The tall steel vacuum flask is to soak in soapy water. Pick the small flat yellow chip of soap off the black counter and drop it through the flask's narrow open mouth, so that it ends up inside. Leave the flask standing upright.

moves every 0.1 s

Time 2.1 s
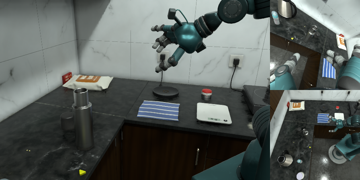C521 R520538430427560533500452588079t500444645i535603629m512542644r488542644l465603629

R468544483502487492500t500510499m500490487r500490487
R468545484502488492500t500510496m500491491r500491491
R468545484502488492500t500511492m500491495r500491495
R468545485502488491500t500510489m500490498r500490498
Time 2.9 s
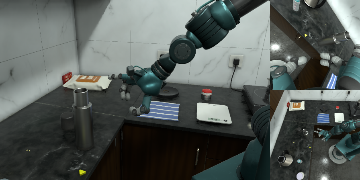C521 R494575417435575513460452578035t500468628i535603629m512522631r488522631l465603629

R468545487502488493500t500507500
R468545488501490494500t500508501
R467546488501493496500t500504499i500499501m500499499r500499499l500499501
R467546489t500501500i500499500m500499500r500499500l500499500
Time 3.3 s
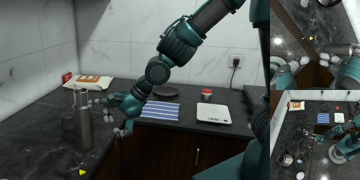C521 R479596411441581506445455570026t500475628i535602629m512520630r488520630l465602629

R468547489500499499500t500500499i500499500m500500501r500500501l500499500
R470544491t500502499i500499501m500498500r500498500l500499501
R473540494t500502500i500501499m500501500r500501500l500501500
R477533497m500501500r500501500l500501500
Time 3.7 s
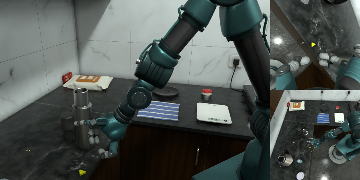C521 R467613408442581505444456570025t500476628i535602630m512519631r488519631l465603629

R482528498m500501500r500501500
R486520499
R490514500t500501500
R494508500
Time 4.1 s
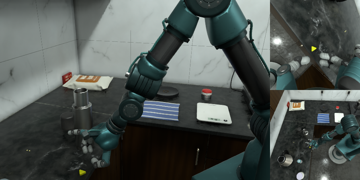C521 R462621408442581505444455570025t500477628i535602629m512520631r488520631l465603629

Ri500500501
hold
Ri500500501
hold
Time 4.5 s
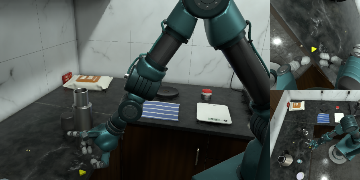C521 R462622408442581505444455570024t500477628i535603629m512520631r488520631l465603629

R500500500
R497502501500499498500i500501499
R494504502499499494500i500502498
R490507503498500490500
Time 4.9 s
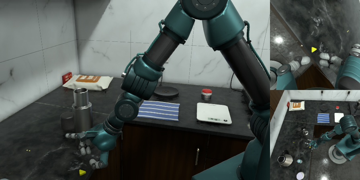C521 R461622408445583505442458570024t500478628i535601631m512520631r488520631l465602629

R488509504497500487500
R487512504496499484500
R488514504496499482500
R490515503496499481500
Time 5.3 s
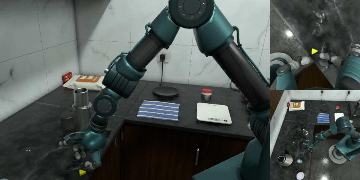C521 R456628409466594500434477571024t500478628i535601631m512520631r488520631l465602629

R493515502496499483500
R495515502497499485500
R496516501498500487500
R497517501498500491500
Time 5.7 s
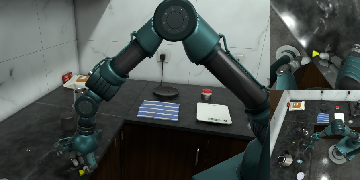C521 R454633410484599496430492571024t500478628i535601631m512520631r488520631l465602629

R498518500499500495500
R499516500499500498500
R500512499
R500506501
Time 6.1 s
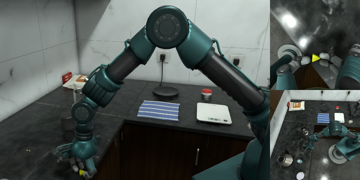C521 R454640410489599494430496571024t500478628i535601631m512520631r488520631l465602629

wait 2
Ri500502498
R500502500t500504500m500496500r500497500
R500503500t500505500m500495500r500496500
Rm500495500
Rm500495500r500496501
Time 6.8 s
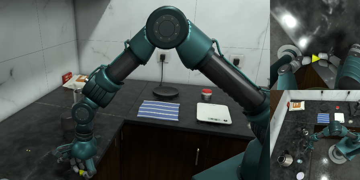C521 R454640410489599495430496571018t500481628i535600631m512516631r488517630l465602629

Rt500503501m500495500r500496501
Rm500495500r500496501
Rt500503500m500495500r500496501
Rt500504500m500495500r500496501
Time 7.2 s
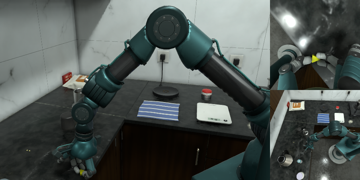C521 R454640410489599495430496571011t500483628i535600631m512511631r488513630l465602629

Rt500499500m500495500r500496501
Rm500494499r500495500
Rr500495500
Rr500495500
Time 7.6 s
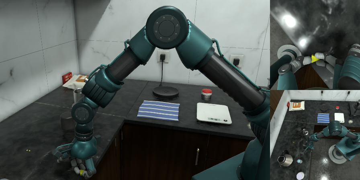C521 R454640410489599495430496571009t500482628i535600631m512508632r488510630l465602629

Rr500495500
R501499499500500501500
R501493498501499503500t500502500m500498499r500499500
R500482498502499506500t500505499i500501499m500497498r500499499l500499501
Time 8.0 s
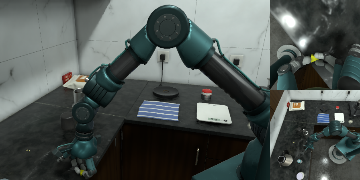C521 R454639410487599495430495571008t500480629i535600631m512506631r488508631l465602629

R499470498502498509500t500507497i500498502m500495497r500498497l500496504
R498459498503497513500t500507497i500495504r500497498l500492506
R496452498505496516500t500507497i500493505m500494497r500495498l500493506
R494447499506496518500i500493505l500494505
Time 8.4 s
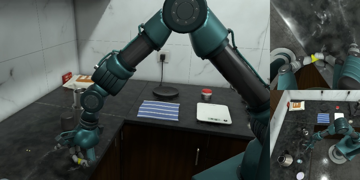C521 R453624409471596499429480568007t500482628i535595636m512507631r488508631l465596635

R491444500506497518500i500493505l500493505
R490444503505498517500i500493504
R489444506505498515500
R489445510504500512500i500496502l500496502
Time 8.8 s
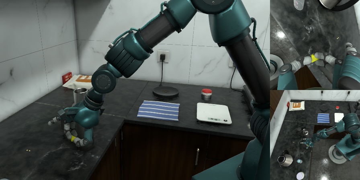C521 R449601410449586504434458563007t500482628i535586641m512506632r488508631l465589640

R490445515503503508500i500494503l500496503
R493448522500508505500i500494503l500495503
R498452529496512503500
R503459532493515501500i500496502l500501499
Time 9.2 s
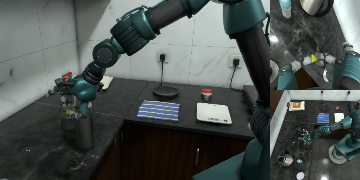C521 R446582417443582509442452566007t500482628i535581644m512506632r488508631l465585643

R507468533492517500500l500500499
R509477531491518501500l500499500
R510483530491518502500l500497502
R511488530491518503500l500495502
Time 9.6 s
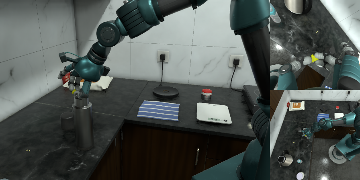C521 R449569431444582513463462585007t500482628i535578645m512506632r488508631l465583643

R511492529492518503500
R510494527492517503500l500498501
R509496525493516502500l500498501
R508498522494514501500
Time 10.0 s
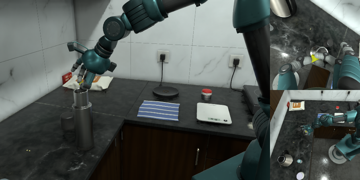C521 R453567443445582517486472595007t500482628i535578645m512506632r488508631l465579645

R506499518495511501500
R504500514496508500500
R503500511497506500500
R502500506498503499500
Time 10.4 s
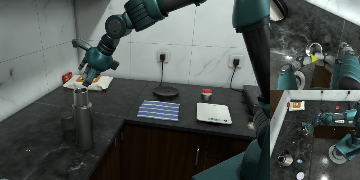C521 R455567449447583518499477597007t500482628i535578645m512506632r488508631l465577645

hold
hold
hold
R494502502
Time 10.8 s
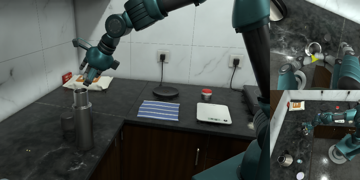C521 R455567449447583518499478598007t500482628i535578645m512506632r488508631l465577645

R488505504
R484510506
R484514506
R488514504500500501500
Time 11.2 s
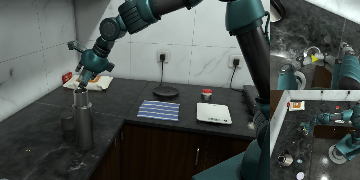C521 R451569451448583518499478598007t500482628i535578645m512506632r488508631l465577645

R494511502
R499506500
hold
hold
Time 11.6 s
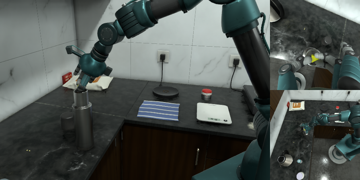C521 R448573452447583518499478598007t500482628i535578645m512506632r488508631l465577645

hold
Rt500505498i500502499m500496497r500497498l500503499
Rt500499500i500512494m500505498r500505499l500512493
Rt500493501i500518489m500514499r500511499l500519488
Rt500491500i500516490m500512499r500511500l500515490
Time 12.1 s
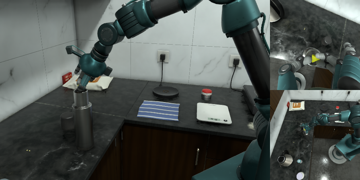C521 R448573452447583518499478598012t500481628i535588640m512511630r488513630l465588640

Rt500491500i500512491m500515500r500514500l500512491
Rt500494500i500509493m500509500r500508500l500507495
Rm500505500
Rl500503498
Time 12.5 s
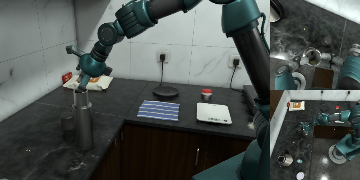C521 R448573452447583518499478598032t500474628i535600631m512525630r488524630l465600631

Rl500502498
hold
R500497500
R500491501l500501499
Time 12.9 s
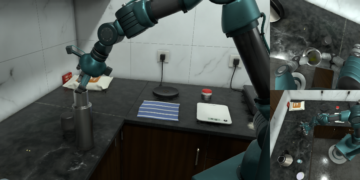C521 R448573452447583518499478598034t500473628i535602630m512525630r488525630l465602629

R501483502
R503475503
R505468504
R508465507
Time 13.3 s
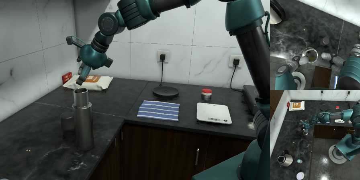C521 R449565453447583518499478598034t500473629i535602630m512525630r488525630l465602629

R509468509
R510474509
R509481508
R507487506
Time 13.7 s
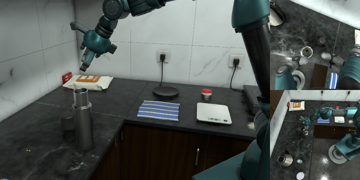C521 R453553456447583518499478598034t500473629i535602630m512525630r488525630l465602629

R504492503
hold
hold
hold
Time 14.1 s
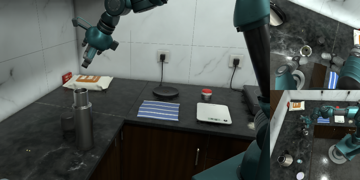C521 R454551457447583518499478598034t500473629i535602630m512525630r488525630l465602629

hold
hold
hold
hold
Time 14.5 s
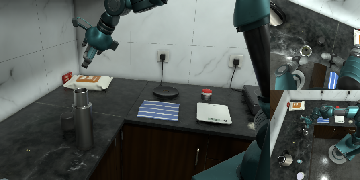C521 R454551457447583518499478598034t500473629i535602630m512525630r488525630l465602629

hold
hold
hold
hold
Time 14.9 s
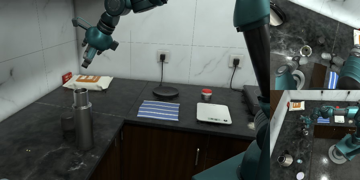C521 R454551457447583518499478598034t500473629i535602630m512525630r488525630l465602629

done
